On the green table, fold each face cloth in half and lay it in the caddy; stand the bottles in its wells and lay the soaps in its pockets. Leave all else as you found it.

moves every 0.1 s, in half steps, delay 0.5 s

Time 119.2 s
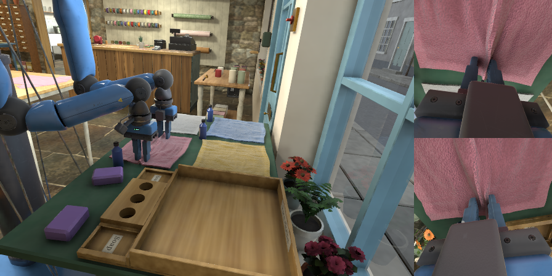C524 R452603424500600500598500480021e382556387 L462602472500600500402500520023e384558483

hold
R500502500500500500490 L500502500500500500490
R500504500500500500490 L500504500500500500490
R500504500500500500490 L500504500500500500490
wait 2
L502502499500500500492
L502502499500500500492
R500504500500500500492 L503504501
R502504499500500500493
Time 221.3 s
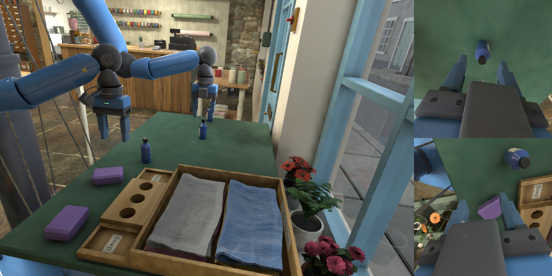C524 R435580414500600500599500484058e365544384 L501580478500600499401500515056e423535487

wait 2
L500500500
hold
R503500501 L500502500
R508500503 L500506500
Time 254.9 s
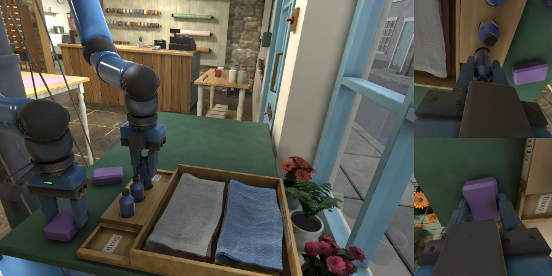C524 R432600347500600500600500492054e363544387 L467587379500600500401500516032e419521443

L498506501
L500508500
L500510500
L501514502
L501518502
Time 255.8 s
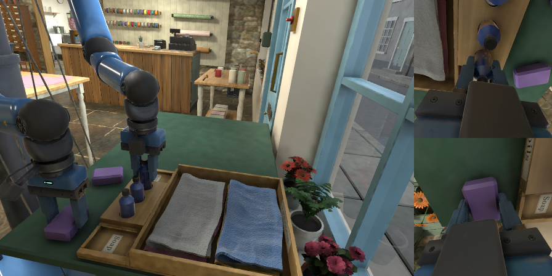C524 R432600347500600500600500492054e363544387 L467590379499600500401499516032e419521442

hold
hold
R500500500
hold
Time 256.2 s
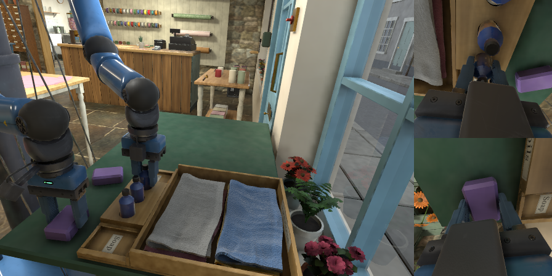C524 R432600347500600500600500492054e363544387 L467594379499600500401499516032e420520442

L500502500500500500522
hold
hold
hold
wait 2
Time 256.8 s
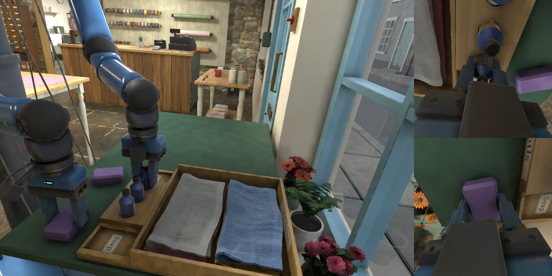C524 R432600347500600500600500492054e363544387 L467594379500600500401500516032e420520442

L498498501
hold
hold
hold
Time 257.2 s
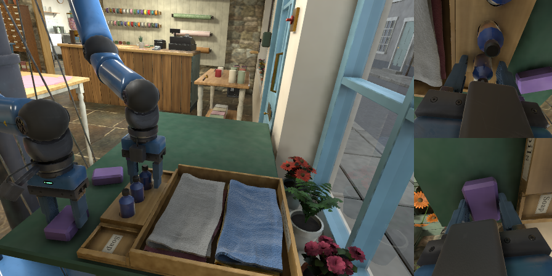C524 R432600347500600500600500492054e363544387 L467595379500600500401500516054e420520442

R500496500 L500496500
R500494500500502500500 L500490500
R500490500500504500500 L500480500
R500484500500506500500 L500472500
R499480498500508500500 L498466501
R501478497500508500500 L499460503
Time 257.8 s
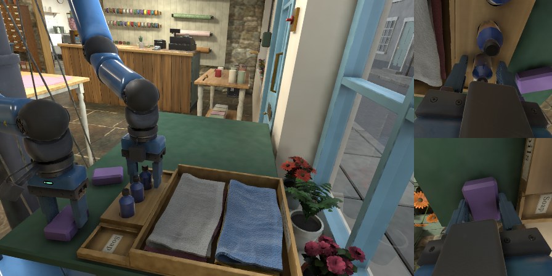C524 R432600347500600500600500492054e363544387 L467594379500600500401500516054e420520442

R501480497500508500500 L501460502
R502484499500512500500 L501462502
R503490496500522500500 L502466508
R505492496500530500500 L504468518500500500504
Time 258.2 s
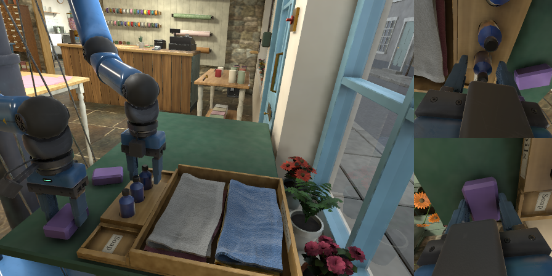C524 R432598347500600500599500489054e363544387 L467590379500600500401500516054e419521442

R506492493500534500500 L511470541
R507492492500536500500 L516472567500498500506
R509494491500536500500 L517480583
R511494490498536501500 L514488586
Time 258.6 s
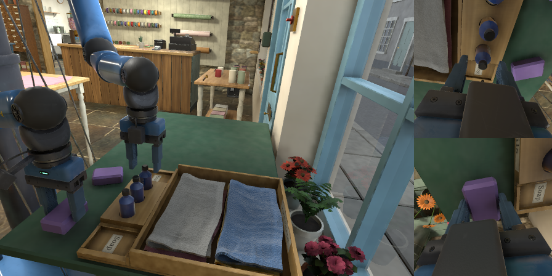C524 R432594346500600500598500482054e364544386 L467582379500600500401500516054e419522443

R510494489498534501500 L511494583
R512494488500534500500 L508498578
R514494487500536500500 L506500574
R516496486500536500500 L506500574503500501503
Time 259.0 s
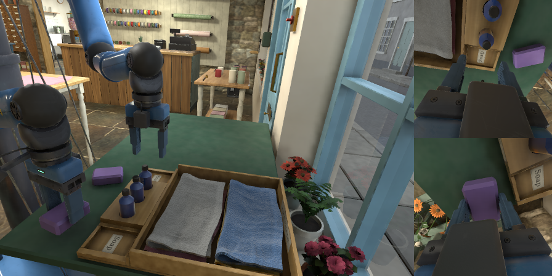C524 R434592345500600501591500458054e366544385 L469575388500600500401500516060e418526449

R516496488500536500500 L507500576
R517496490500534500500 L508500578500500500504
R516498492500534500500 L508502578
R519498493500536500500 L507502576502500499505
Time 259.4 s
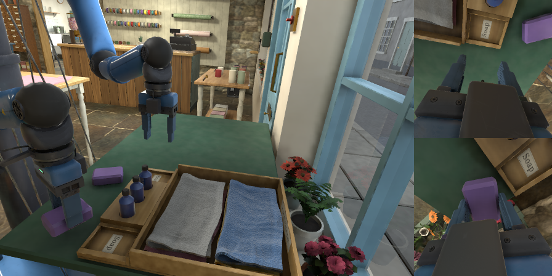C524 R436591342500600500576500435054e369544383 L471574406500600499401500515060e415533461

R522498494500534500500 L507500576
R522498494500532500500 L506500579500500500506
R528498493499532498500 L506502579
R533500495500532500500 L506504579502500499503
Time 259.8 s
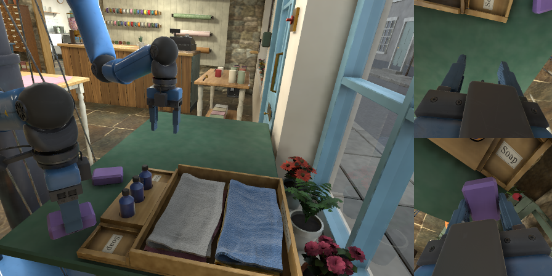C524 R440591340500600500556501417054e373544381 L473574423500600500401500515060e411537470

R535500494500532500500 L508504578
R535502494500532500500 L506506579
R533502495500532500500 L505506580
R530502497500532500500 L505504580
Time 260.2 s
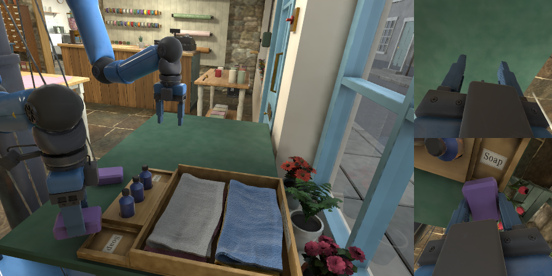C524 R445591338500600500529500404054e378543378 L474574442500600499401500516066e406540479

R525502497499528498500 L505504582500500500503
R521502497499522498500 L504504582
R514506498500514500500 L503502581
R511510499 L503504576503500501500
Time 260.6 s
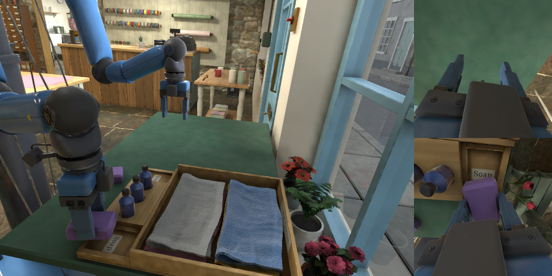C524 R452591337500600500508500400054e383542376 L475575458500600500401500516066e404542484

R509508500 L502506565
R506508499 L501504553
R504506500 L500502538
L501502521
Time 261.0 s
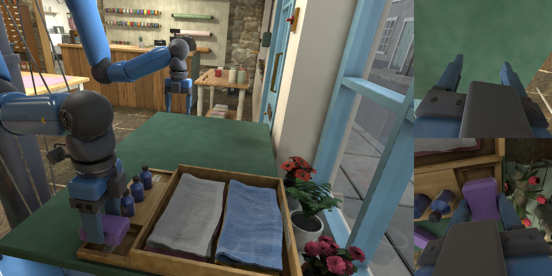C524 R458592336500600500486500401054e387541374 L476576476500600499401500516069e401542488

R500500500 L501502511500500500500
L499500503
hold
hold
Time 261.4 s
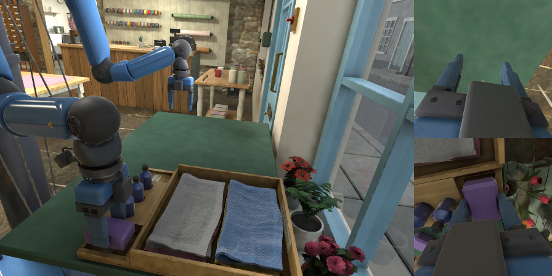C524 R460594336500600500484500401054e389541373 L476577490500600500401500516069e400543491

R498500501
R496502502
R498506501
R500508500
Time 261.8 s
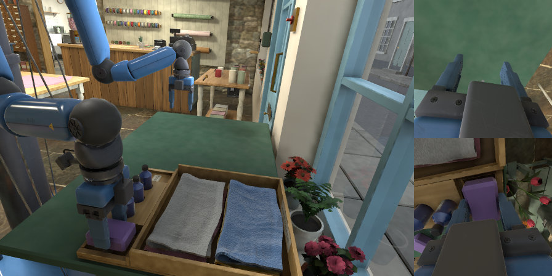C524 R460595336500600500484500401054e389541373 L476577493500600500401500516069e400543492

R500508500
R500506500
R498506501
R498506501
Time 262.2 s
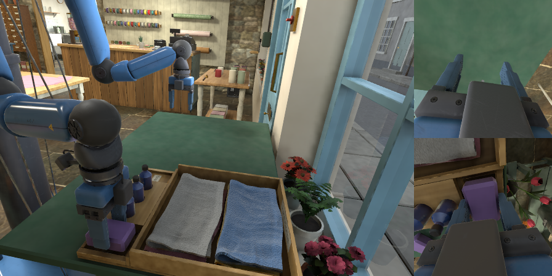C524 R460596336500600500484500401054e389541373 L476577493500600500401500516069e400543492

hold
R500500500
hold
hold
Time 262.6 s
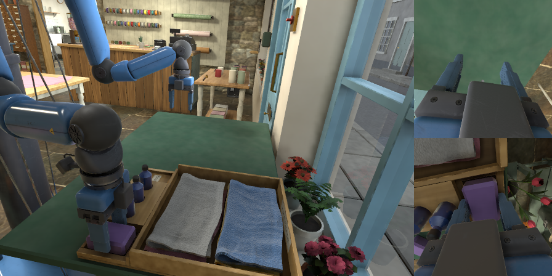C524 R460597336500600500484500401054e389541373 L476577493500600500401500516069e400543492

R500502500500500500510
R500502500500500500505
hold
hold
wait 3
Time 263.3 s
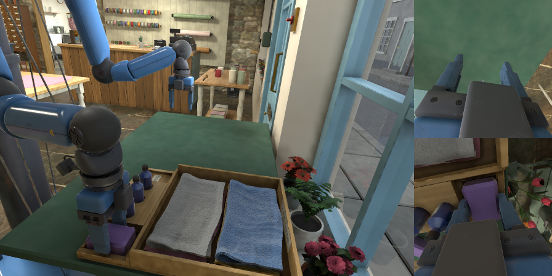C524 R460598336500600500484500401054e389541373 L476577493500600500401500516069e400543492

hold
hold
hold
hold
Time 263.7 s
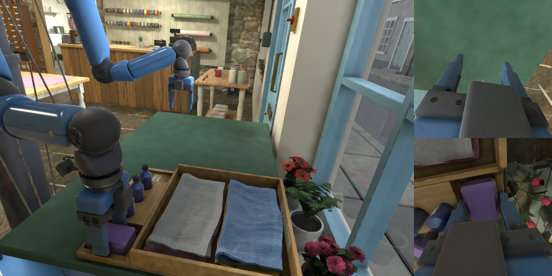C524 R460599336500600500484500401059e389541373 L476577493500600500401500516069e400543492

R500498500
R500496500
R500492500
R500490500
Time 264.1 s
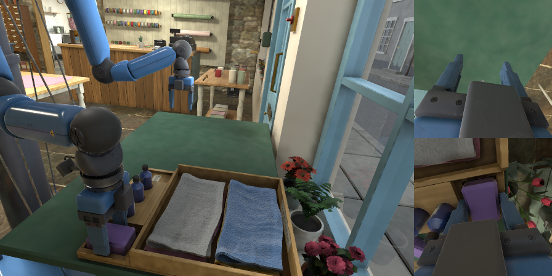C524 R460599336500600500484500401059e389541373 L476577493500600500401500516069e400543492

R500486500
R498480501500500500503
R496472500
R488470499500500500505
R481472502500496500500
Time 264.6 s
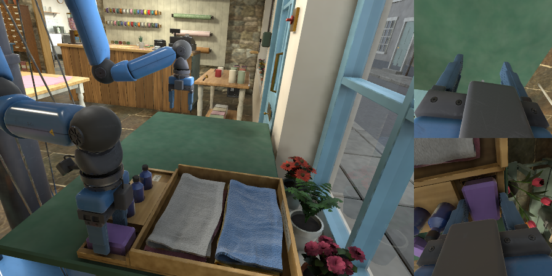C524 R460598336500600500484500401059e389541373 L476577493500600500401500516069e400543492

R472478507500494500504
R454484515500492500500
R439488526501490502504
R432490534501488502500
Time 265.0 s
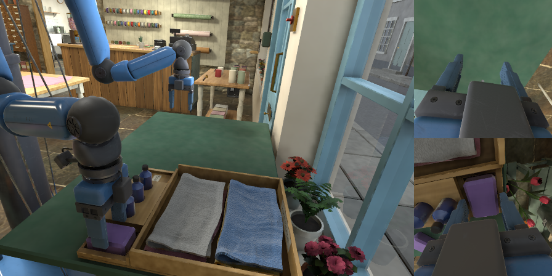C524 R459593337500600500484500401059e389541373 L476577493500600500401500516069e400543492

R435492540500488500500
R450496544500488500500
R469498548500486500500
R482500560500484500500
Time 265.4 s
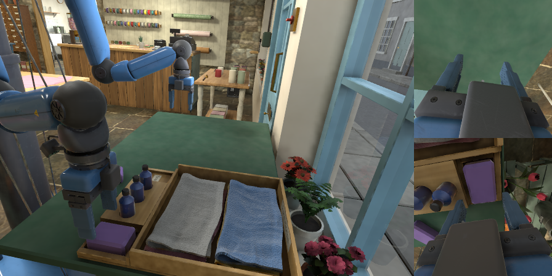C524 R453588338500600500488500401068e383542376 L476577493500600500401500516069e400543492

R489502574501482502503
R495504587501480502500
R497504597500480500500
R499506600502482499500
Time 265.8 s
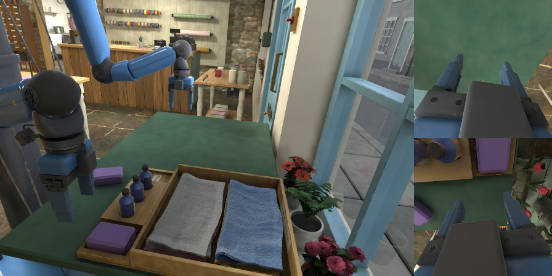C524 R439587346500600500497500400072e370544383 L476577493500600500401500516069e400543492

R501506599502482499500
R503508590502480499500
R503510576503482501500
R504512556503486501500
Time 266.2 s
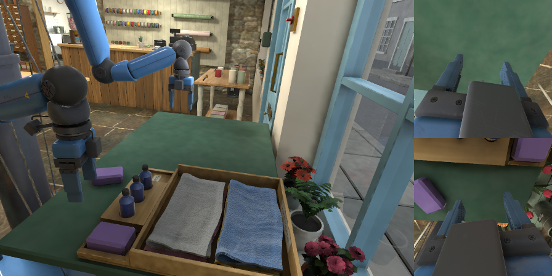C524 R436587362499600500511500401072e362544386 L476577493500600500401500516069e400543492

R505512539502490499500
R504514527502494499500
R501514517
R500510509500498500500
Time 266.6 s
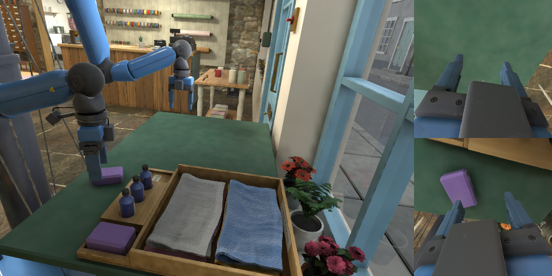C524 R436588383500600499526499403075e357544385 L476577493500600500401500516069e400543492

R500506504
hold
hold
hold
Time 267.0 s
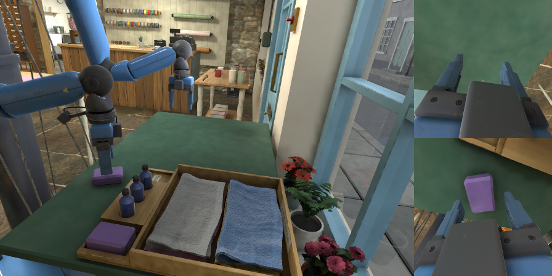C524 R437592393500600500533500406075e358544384 L476577493500600500401500516069e400543492

R499502498500502500500
R498502496
R496506495500504500500
R494510496500506500500
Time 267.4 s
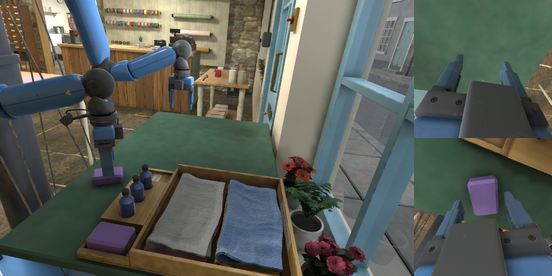C524 R437593394500600500534500406075e358544384 L476577493500600500401500516069e400543492

R495512498500506500500
R499512498500506500500
R499516498
R500518500
R500516500
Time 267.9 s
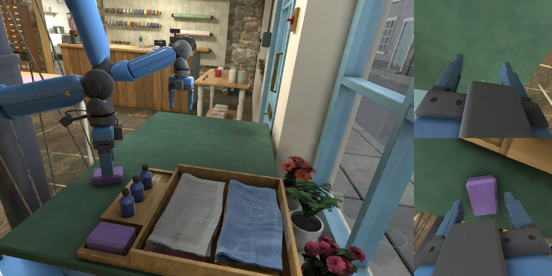C524 R436594393500600500532500405075e358544384 L476577493500600500401500516069e400543492

R500510500
hold
R500502500
hold
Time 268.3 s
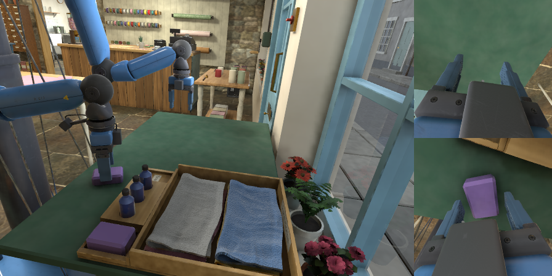C524 R436597393500600500529500404075e357544384 L476577493500600500401500516069e400543492

hold
R500498500500500500496
hold
hold
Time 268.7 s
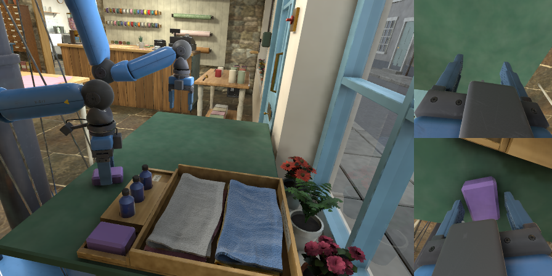C524 R436599393500600500529500404075e357544384 L476577493500600500401500516069e400543492

hold
R500500500500500500496
hold
R500500500500500500496
hold
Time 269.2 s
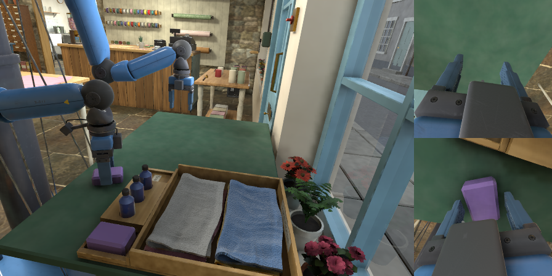C524 R436599393500600500529500404071e357544384 L476577493500600500401500516069e400543492

R500500500500500500496
hold
R500500500500500500496
hold
